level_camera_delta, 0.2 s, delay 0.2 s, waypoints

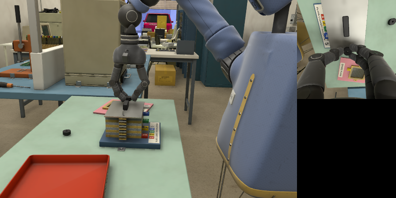R -61 254 883, 0 100 0, -99 0 16, 14, tips 0 -19 176, 15 18 178, -15 18 178. Base. Camera 379, 1 29 96, 100 -3 0

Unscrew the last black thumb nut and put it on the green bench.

R500495500500497500486t500503499i500497499m500496499 B500501501
